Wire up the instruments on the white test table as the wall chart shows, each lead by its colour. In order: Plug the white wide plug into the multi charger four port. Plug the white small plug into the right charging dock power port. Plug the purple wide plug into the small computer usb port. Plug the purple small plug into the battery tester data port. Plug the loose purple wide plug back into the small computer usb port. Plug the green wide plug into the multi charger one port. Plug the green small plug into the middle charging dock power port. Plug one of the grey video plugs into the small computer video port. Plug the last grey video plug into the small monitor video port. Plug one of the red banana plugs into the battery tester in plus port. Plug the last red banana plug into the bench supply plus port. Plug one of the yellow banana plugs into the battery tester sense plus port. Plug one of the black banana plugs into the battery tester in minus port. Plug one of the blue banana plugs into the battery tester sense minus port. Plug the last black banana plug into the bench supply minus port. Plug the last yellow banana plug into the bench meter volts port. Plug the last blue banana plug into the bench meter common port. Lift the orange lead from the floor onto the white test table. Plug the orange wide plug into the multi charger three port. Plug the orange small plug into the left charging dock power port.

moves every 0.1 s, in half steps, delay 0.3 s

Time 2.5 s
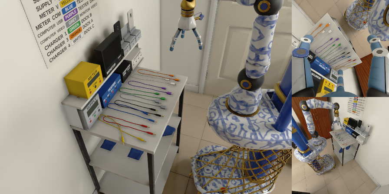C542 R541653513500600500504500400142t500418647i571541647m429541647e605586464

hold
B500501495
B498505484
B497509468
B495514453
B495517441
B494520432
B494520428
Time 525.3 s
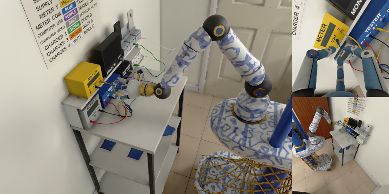C542 R454682465411524540521597490029t500478646i519512646m481511646e560606458

R574494551484542485500
R576494555481544485500
R578494560480546487500
R580494564479548488500
R583494566475552490500
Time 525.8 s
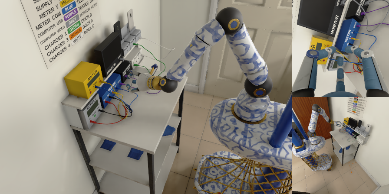C542 R472681475431539560527592471029t500478646i519512646m481511646e570598455

R586494566473554492500
R587496567472556493500
R589496568468558495500
R590494569466560498500
R592494568465562503500
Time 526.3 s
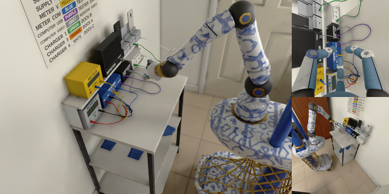C542 R497680494468560573514579441029t500478646i520512646m481511646e580593456

R592496568463564504500
R590496567463564509500
R589496565463562511500
R590496564464562513500
R587496561465562515500
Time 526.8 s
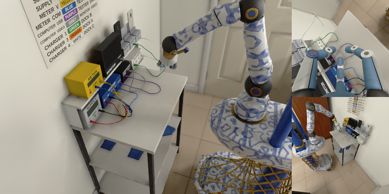C542 R522680511503582558474557422029t500478646i520512646m481511646e589590460

R584496562465562518500
R585498560467562522500
R585500557468560523500
R575498550474552523500
R560498540481542518500
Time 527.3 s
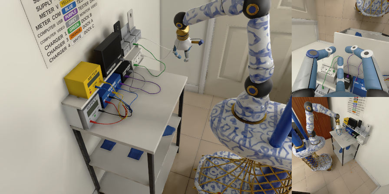C542 R544680526513597523427525436029t500478646i520512646m481511646e596589465

R542500528487528513500
R526500518493518509500
R512500507
R504500501
hold
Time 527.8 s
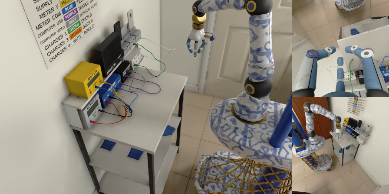C542 R560680536500600501406501466029t500478646i520512646m481511646e601589471

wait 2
B500497501
B500491504
B501483506
B502476508
B502470511
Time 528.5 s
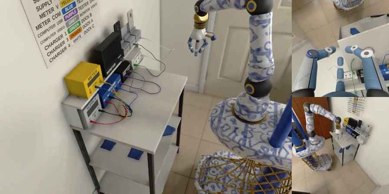C542 R561680537499600501405499468029t500478646i520512646m481511646e601589471

B502464514
B503459515
B504453517
B504449519
B504445520
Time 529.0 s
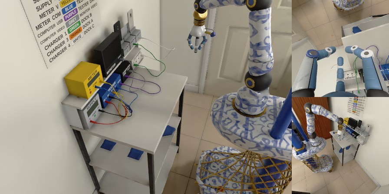C542 R562680547499600501406499465029t500478646i520512646m481511646e605589483

B504442521
B504440522
B504439522
B505439522
B505439523
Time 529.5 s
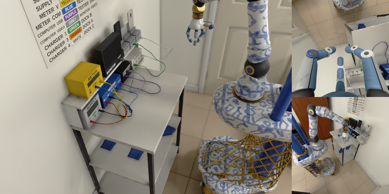C542 R563680568499600501409499458029t500478646i520512646m481511646e610589507

B505440522
B504442521
B504445520
B504448519
B503452518
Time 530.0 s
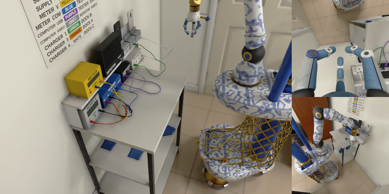C542 R562680591499600500412499452029t500478646i520512646m481511646e614589536

B503457516
B502463513
B502470511
B502476509
B501482507
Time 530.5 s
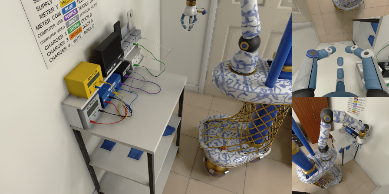C542 R560680614499600500416499445029t500478646i520512646m481511646e616589561

B500489504
hold
hold
hold
hold
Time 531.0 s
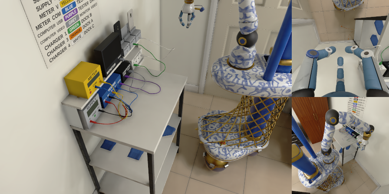C542 R559680623499600500418499443029t500478646i520512646m481511646e616589571

hold
hold
hold
R500504500
R500510500e500510500
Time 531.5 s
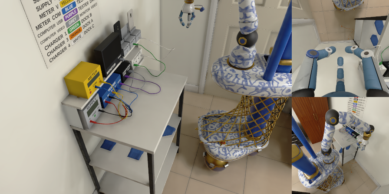C542 R558680623499600500418499443029t500478646i520512646m481511646e616589571

R500518500e500520500
R500524500e502528499
R500530500e500532500
R500536500e500538500
R500542500e500542500
R500548500e498544501
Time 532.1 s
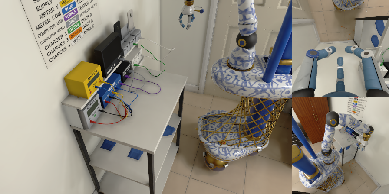C542 R558683623499600500418499443029t500478646i520512646m481511646e616593571

R500552500e497544502
R500550500e498544501
R500546500e500544500
R500542500e500544500
R500540500e500542500
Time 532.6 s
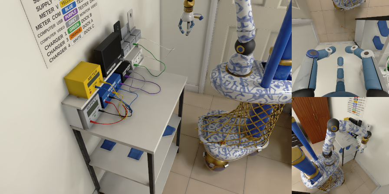C542 R558694623499600500418499443029t500478646i520512646m481511646e615604572

R500542500e500542500
R500544500e500542500
R500542500e500542500
R500538500e502542499
R500540500e500542500
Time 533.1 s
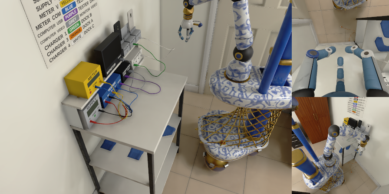C542 R559707623499600500418499443029t500478646i520512646m481511646e615615572

R500542500e500542500
R500540500e500542500
R500542500e500542500
R500542500e500542500
R500542500e500542500
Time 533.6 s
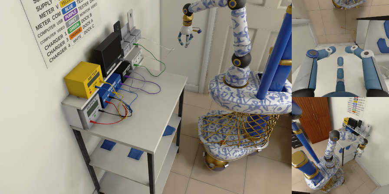C542 R558717623499600500418499443029t500478646i520512646m481511646e615626572

R500540500e500542500
R500540500e500542500
R500542500e500542500
R500540500e500542500
R500540500e500542500
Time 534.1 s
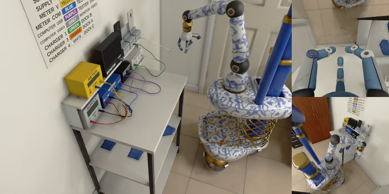C542 R558729623499600500418499443029t500478646i520512646m481511646e615637572

R500544500e500542500
R500544500e500542500
R500540500e500542500
R500540500e500542500
R500540500e500542500
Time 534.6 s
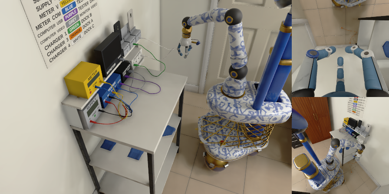C542 R558739623499600500418499443029t500478646i520512646m481511646e615648572

R500542500e500542500
R500540500e500542500
R500540500e500542500
R500544500e500542500
R500542500e500542500
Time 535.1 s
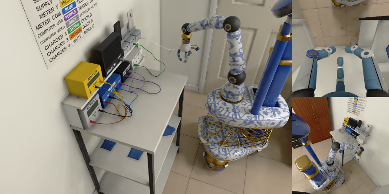C542 R558750623499600500418499443029t500478646i520512646m481511646e615659572

R500542500e500542500
R500542500e500542500
R500542500e500542500
R500540500e500542500
R500540500e500542500
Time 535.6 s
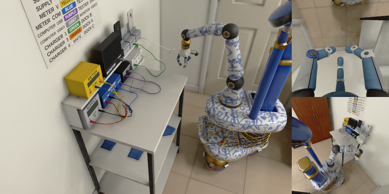C542 R558762623499600500418499443029t500478646i520512646m481511646e615670572

R500542500e500542500
R500538500e502542499
R500532500e503542498
R500526500e503536498
R500520500e502526499
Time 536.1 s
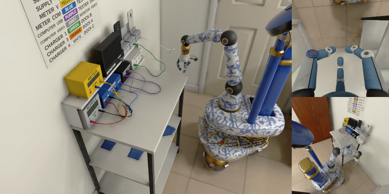C542 R558773623499600500418499443029t500478646i520512646m481511646e615681572

R500512500e500514500
R500506500
hold
hold
R500516500
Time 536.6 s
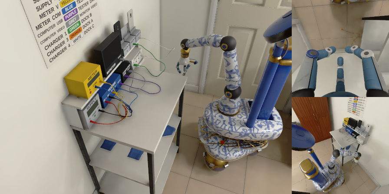C542 R558779623499600500418499443029t500478646i520512646m481511646e616689571

R497536500
R491566501500498500500
R488592501500496500500
R487614502500494500500
R486622500
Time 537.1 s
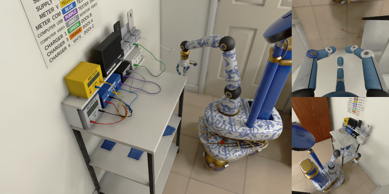C542 R558784623499600500418499443029t500478646i520512646m481511646e615690572

R484626502501496502500
R486626500501494502500
R484626502
R484624502503496500500
R484626502503496500500
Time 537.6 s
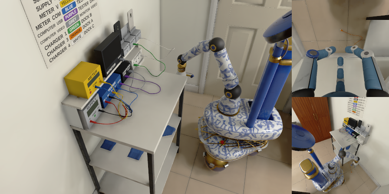C542 R554815623500600500420499439029t500478646i520512646m481511646e603697583

R484626502501494502500
R484626502501494502500
R484626502501496502500
R484626502501496502500
R484626502501496502500
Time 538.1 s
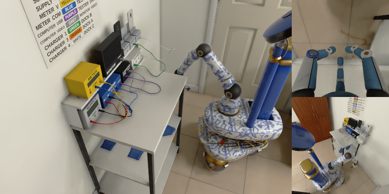C542 R550848624500600500423500436029t500478646i520512646m481511646e587715596

R484626502501494502500
R484626502503494500500
R484626502503496500500
R484624502501496502500
R485606503501496502500
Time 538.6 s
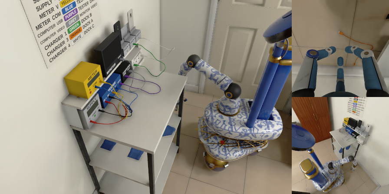C542 R546881624500600499426500433029t500478646i520512646m481511646e574742605

R490582502
R492556503502498503500
R494534502
R496516501
hold
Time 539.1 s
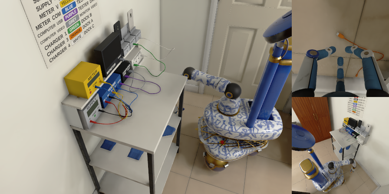C542 R542909624501600499428500431029t500478646i520512646m481511646e569770607

hold
hold
R510514500500502500500
R519532499
R523550498500504500500
R523558498500506500500
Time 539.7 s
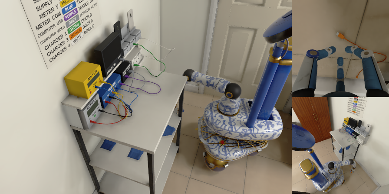C542 R542912625500600500428500430029t500478646i520512646m481511646e569774607

R520564498500508500500
R516562498500506500500
R510554500502504499500
R504544499
R502528499
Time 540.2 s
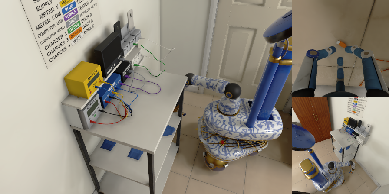C542 R547923624500600500426500433029t500478646i520512646m481511646e571786607

R500518500
hold
R500502500
hold
hold
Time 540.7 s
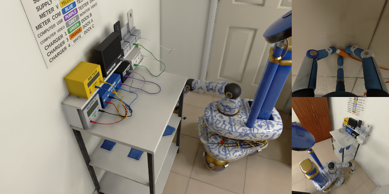C542 R548935624501600500424501435029t500478646i520512646m481511646e573797605

R500504500498500501500i500500501m499500501
R500506500500500503500
Rt500499500m499501501
hold
hold
Rt500504500i496498500m504498500
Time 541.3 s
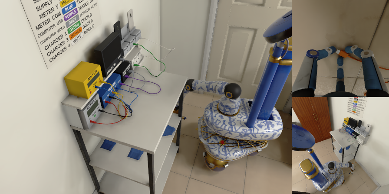C542 R548935624500600500424500435028t500478646i520511646m481511646e574797606

R500504500
R502502499t500504500
Rt500504501i495498500m505498500
R500500503t500504500m505498500
Rt500505500i496497500m505498500
Rt500499500i495497500m505497500
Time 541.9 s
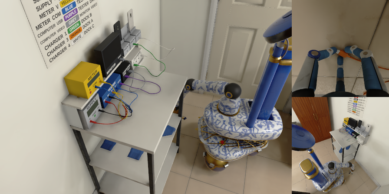C542 R548935624499600500424499435023t500481646i518510647m483509647e574797606

R500502500t500502499i496498498m503498498
Rt500505497i492495495m507496495
R500502500
Ri493497497
Rm507498497
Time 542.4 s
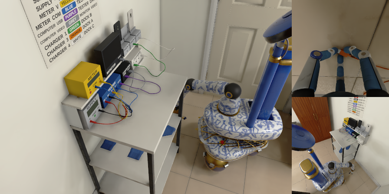C542 R548935624499600500424499435017t500484647i516509648m487507648e574797606

hold
Rt500501500
hold
hold
R500494500
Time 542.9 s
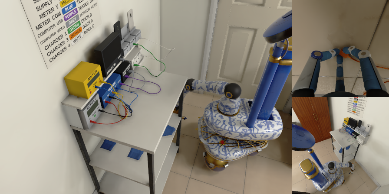C542 R548935624499600500424500435012t500489644i515507646m487505646e574797606

R500486500
R500470500
R499456498
R495440496
R492428496
